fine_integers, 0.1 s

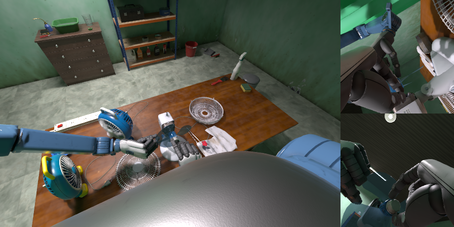R 451 -214 228, 100 -4 0, 0 8 100, 12, tips 7 43 177, 37 90 179, 10 63 99, -14 59 88, -31 58 79. L 524 -127 216, 38 -91 -18, 92 37 8, 0, tips 21 -56 176, 24 -73 178, 9 -62 97, -14 -58 86, -30 -57 78. Camera 126 -33 915, 58 -27 -77, -42 -91 0
45061,-21390,22816,11633,12224,11208,1180,696,4340,17679,3685,9022,17861,957,6278,9876,-1392,5931,8802,-3102,5794,7885,52445,-12708,21559,10716,14702,-7861,0,2124,-5566,17621,2354,-7316,17822,884,-6227,9673,-1445,-5820,8617,-3037,-5706,7796

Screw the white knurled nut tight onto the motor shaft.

45051,-21382,22832,11634,12222,11211,0,496,5340,17679,3985,8022,17761,957,6271,9794,-1401,5934,8743,-3097,5795,7965,52449,-12710,21565,10715,14706,-7858,4,2201,-5952,17519,2377,-6936,17701,883,-6179,9702,-1470,-5847,8584,-2988,-5652,7779
